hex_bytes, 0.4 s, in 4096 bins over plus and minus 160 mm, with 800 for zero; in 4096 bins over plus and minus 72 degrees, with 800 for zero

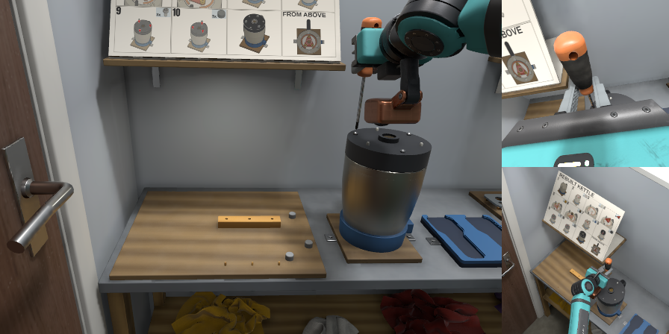R 214 93 677, -8 42 90, 100 0 9, 26. Base. Camera 451, 1 41 91, 100 -3 0

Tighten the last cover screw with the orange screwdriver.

80480D7FF8F87FB78DDAB800804800
